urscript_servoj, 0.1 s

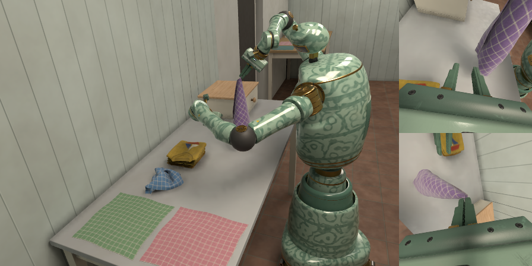R joints 155 3 -95 107 133 -100 44, 413 51 1168, 63 -2 -78, 78 -2 63, 2. L joints 80 59 -67 99 148 -78 -41, 509 179 971, -2 -80 -59, -100 4 -2, 28. Torso joints 249. Base. Camera -48 1391 1558, 43 -79 -43, -90 -44 -9
servoj([2.7022, 0.0605, -1.6638, 1.8608, 2.3242, -1.7420, 0.7606]) # right
rq_move(251) # right
servoj([1.3989, 1.0362, -1.1680, 1.7343, 2.5744, -1.3583, -0.7176]) # left
rq_move(190) # left
set_torso([0.249])
set_base([0.000, 0.000, 0.0000])

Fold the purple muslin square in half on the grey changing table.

servoj([2.7002, 0.0205, -1.6601, 1.8456, 2.3356, -1.7275, 0.7798]) # right
rq_move(246) # right
servoj([1.4667, 1.0852, -1.1944, 1.7697, 2.5367, -1.4522, -0.6162]) # left
set_base([0.000, 0.000, 0.0003])
